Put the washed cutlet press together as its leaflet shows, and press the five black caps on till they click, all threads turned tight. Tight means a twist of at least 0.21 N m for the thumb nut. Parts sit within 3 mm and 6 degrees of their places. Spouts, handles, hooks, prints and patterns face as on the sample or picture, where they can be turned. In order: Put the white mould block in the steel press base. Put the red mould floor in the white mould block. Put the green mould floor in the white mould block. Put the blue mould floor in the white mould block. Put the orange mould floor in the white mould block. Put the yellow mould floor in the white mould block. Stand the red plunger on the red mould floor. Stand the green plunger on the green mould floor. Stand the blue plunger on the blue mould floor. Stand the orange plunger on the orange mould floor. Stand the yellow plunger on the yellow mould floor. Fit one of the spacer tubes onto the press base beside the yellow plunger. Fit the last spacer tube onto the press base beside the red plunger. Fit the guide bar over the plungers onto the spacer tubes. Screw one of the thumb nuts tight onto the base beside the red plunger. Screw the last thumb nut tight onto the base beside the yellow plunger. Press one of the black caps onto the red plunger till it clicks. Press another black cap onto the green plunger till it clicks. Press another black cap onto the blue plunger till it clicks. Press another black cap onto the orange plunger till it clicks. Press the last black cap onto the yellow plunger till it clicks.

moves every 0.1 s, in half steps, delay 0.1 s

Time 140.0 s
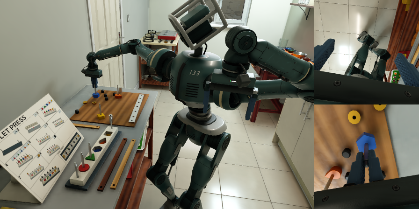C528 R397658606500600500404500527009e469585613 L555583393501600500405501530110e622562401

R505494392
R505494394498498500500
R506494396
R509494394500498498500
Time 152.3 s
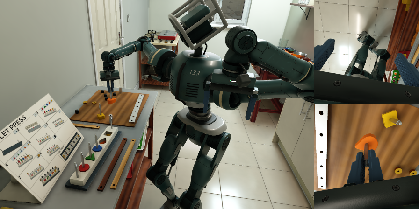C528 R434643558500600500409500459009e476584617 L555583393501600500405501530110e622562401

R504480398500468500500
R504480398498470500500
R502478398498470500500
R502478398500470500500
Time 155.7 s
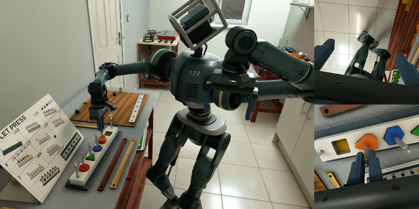C528 R436658479500600500480500402009e434608553 L555583393501600500405500530110e622562402

R502510500
R500510500
R500510500
R500508500
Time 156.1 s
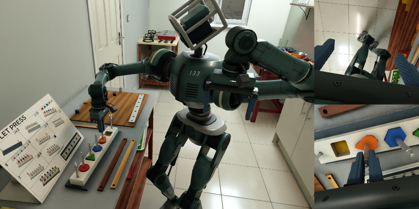C528 R436660479500600500480500402009e434609553 L555583393501600500405500530110e622562402

hold
hold
R500500500500500500510
hold
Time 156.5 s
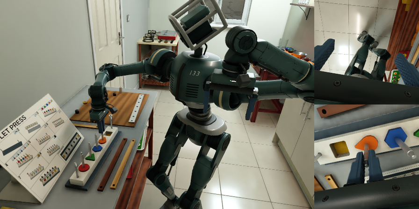C528 R436661479500600500480500402010e434609553 L555583393501600500405500530110e622562402

hold
hold
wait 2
R500480502
R500458504500500500506
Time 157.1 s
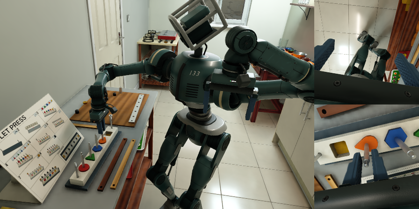C528 R436660479500600500480501402019e434609553 L555583393501600500405500530110e622562402

R497434510
R493422523
R485446555
R478482584
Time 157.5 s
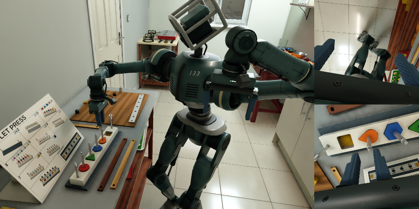C528 R435646483500600500480500402025e434603559 L555583393501600500405500530110e622562402

R476504600
R476508602500502500500
R474510602
R474510602
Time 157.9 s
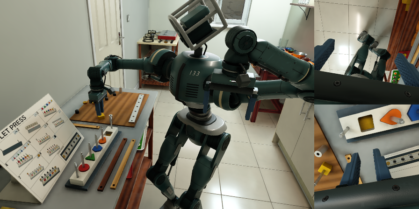C528 R430646505500600500479500402025e440601581 L555583393501600500405500530110e622562402

R476510602
R476510600
R474510600
R474512600
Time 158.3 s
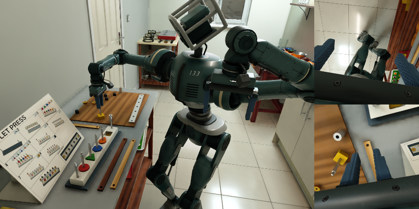C528 R425648527500600500479500402025e452595599 L555583393501600500405500530110e622562402

R476514596
R477518588
R482520562500500502500
R491522537
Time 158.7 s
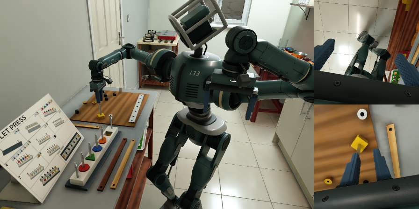C528 R420652547500600500479500402025e462590609 L555583393501600500405500530110e622562402

R496514516
hold
hold
hold
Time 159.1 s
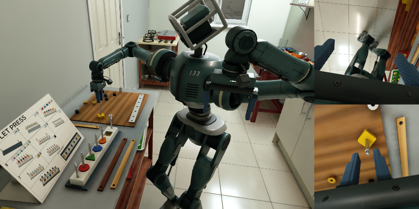C528 R419654550500600500479500402025e463589609 L555583393501600500405500530110e622562402

R500500500
R500502500
R496512502
R494526501
R496538502
R498542500
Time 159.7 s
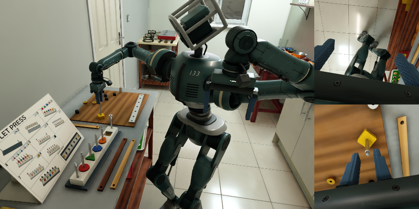C528 R418658550500600500479500402025e462590609 L555583393501600500405500530110e622562402

R500536500
R500524500
R500512500
R500504500
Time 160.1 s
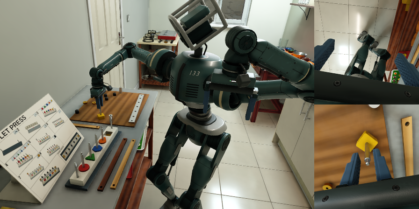C528 R418665550500600500479500402025e461590608 L555583393501600500405500530110e622562402

hold
R500500500500502500475
hold
hold
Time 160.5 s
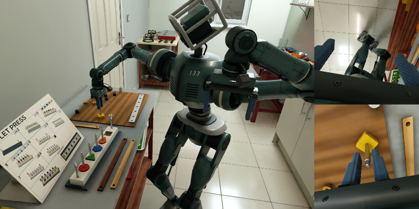C528 R418665550500600500478500402011e461590608 L555583393501600500405500530110e622562402

hold
hold
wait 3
R498484496500502500500
R497468488500506500500
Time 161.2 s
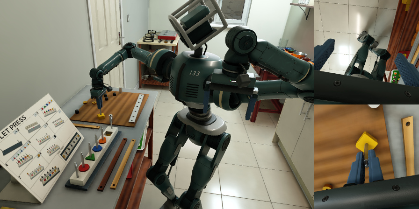C528 R418665550500600500478500402009e461590608 L555583393501600500405500530110e622562402

R495464459500514500500
R488468430500522500500
R484476412500526500500
R489482404500528498500e439530436
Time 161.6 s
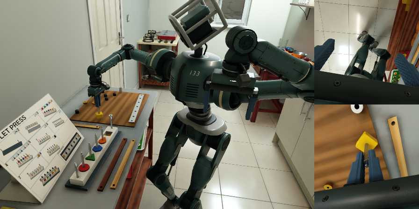C528 R416658539500600500466500406009e453595601 L555583393501600500405501530110e622562402

R500484403500530500500e446524433
R509484404500530500500e454520434
R529486409500528500500
R546484415498528500500
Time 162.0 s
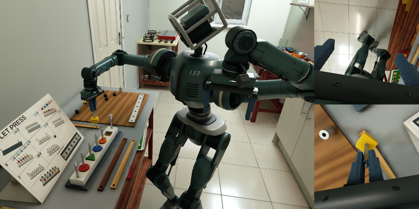C528 R417654518500600500446500416009e443600586 L555583393501600500405501530110e622562401

R561484425498530500500
R570486436500530500500
R573492442500528500500
R568498450500526498500
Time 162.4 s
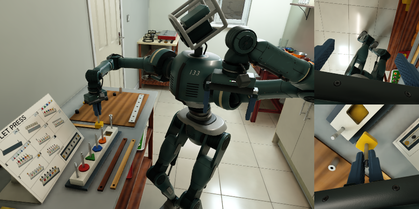C528 R430651502499600500429500429009e438603575 L555583393501600500405501530110e622562401

R549508464500518498500
R527516479500510500500
R511512491
R504504498
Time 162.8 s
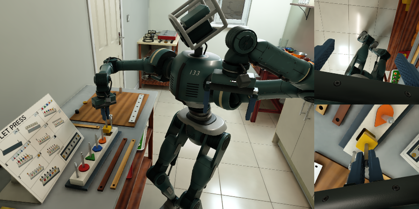C528 R439653495500600500422500438009e436605570 L555583393501600500405501530110e622562401

hold
hold
hold
R500504500
R500508500
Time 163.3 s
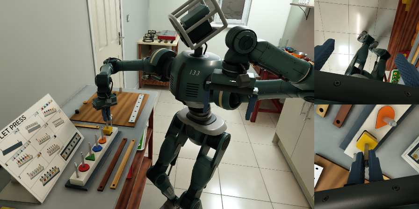C528 R440654495500600500422499438009e436605570 L555583393501600500405501530110e622562401

R500510500
R500510500502502500500
R500510500
R500510500500500500500
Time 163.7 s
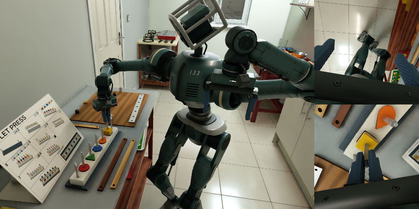C528 R440656495499600501421500439009e436606569 L555583393501600500405500530110e622562401

R500510500
R500510500
R500510500e500498502
R500510500e500498502
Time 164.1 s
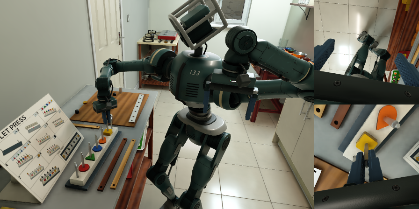C528 R440658495500600500421500438009e436606570 L555583393501600500405500530110e622562401

R500510500e500498500
R500510500
hold
hold
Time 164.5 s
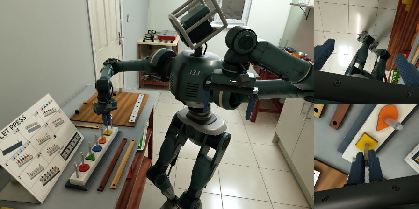C528 R440660495499600500421500438009e436606570 L555583393501600500405501530110e622562401

hold
R502500500500500500510
hold
R500500500
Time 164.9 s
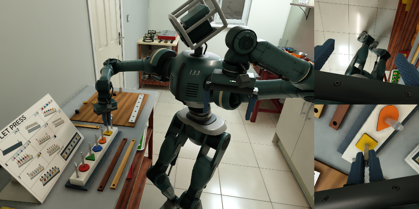C528 R440660495499600500421500438018e436606570 L555583393501600500405501530110e622562401

hold
hold
hold
R500478500
R499456506500500500517
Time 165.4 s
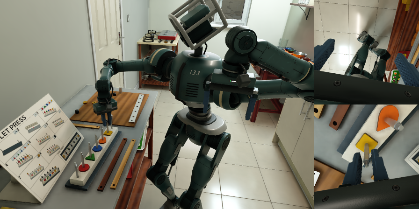C528 R440659495499600500421500438019e436606570 L555583393501600500405501530110e622562401

R493436525
R486432549
R479456576500498500500
R474488598
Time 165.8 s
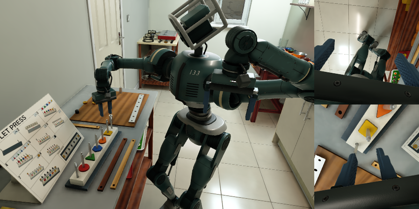C528 R437646505499600500421500438036e439600579 L555583393501600500405500530110e622562401

R473506606
R475512606
R475514606
R477514608500498500500
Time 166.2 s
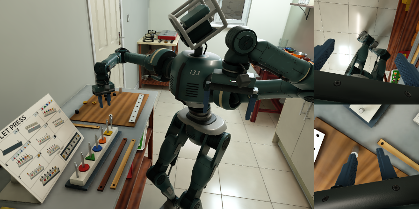C528 R432648529499600500422500438036e453594600 L555583393501600500405500530110e622562401

R479514608
R481514608e576468557
R481514608e575472549
R483512609e572476541
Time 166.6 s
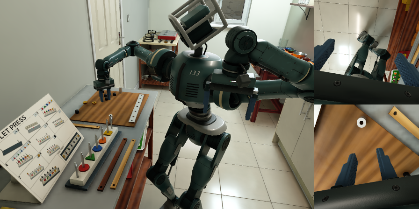C528 R428651553500600500422500437036e470587614 L555583393501600500405500530110e622562402

R487512607500498500500e568478534
R491514610
R493514610
R497514610
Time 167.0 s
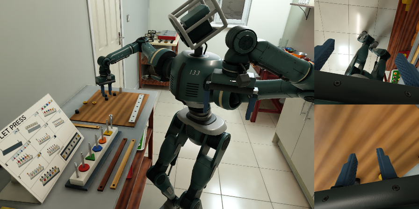C528 R426654577500600500423500436036e484582620 L555583393501600500405500530110e622562401

R501514609
R505514609502498502500e549494512
R509514610e549502512
R513514608
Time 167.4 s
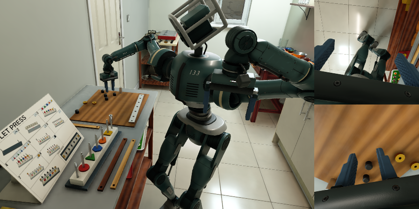C528 R427657601500600500423500436036e495580623 L555583393501600500405500530110e622562401

R517514609
R519512607500498500500
R521514607
R521516607e520516504
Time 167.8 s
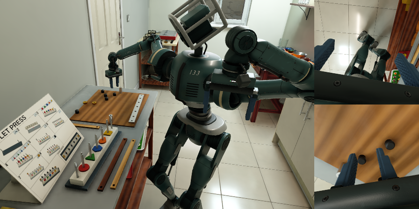C528 R432661624500600499424500435036e502580624 L555583393501600500405500530110e622562401

R520518603e516520504
R517520595502498500500e508522503
R514524570
R507524541
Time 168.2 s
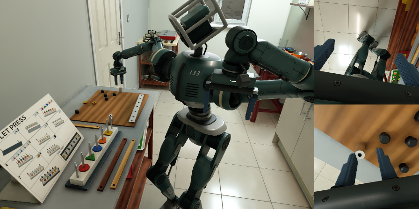C528 R436665644500600499425500434036e503585625 L555583393500600500405500530110e622562401

R502514518
R500506504
hold
hold
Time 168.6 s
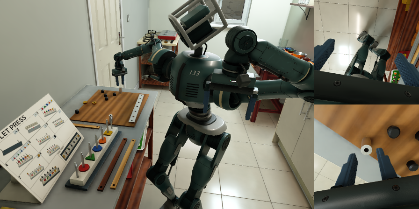C528 R436667646500600500425500434036e503586625 L555583393501600500405500530110e622562401

hold
hold
R502510498
R504524497
R502534496
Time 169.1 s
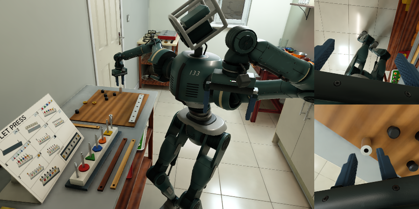C528 R436669646500600500425500434036e502587625 L555583393501600500405500530110e622562402

R500538500
R500532500
R500520500
R500510500
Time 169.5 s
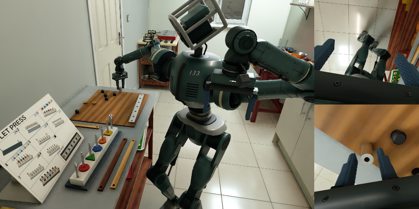C528 R436676645500600500425500434036e501589625 L555583393501600500405501530110e622562402

hold
hold
R500500500500500500464
hold
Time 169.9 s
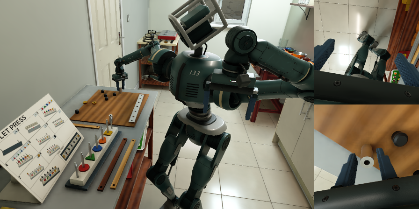C528 R436677646500600500425500434035e500590625 L555583393501600500405500530110e622562402

hold
hold
hold
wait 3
R500480498
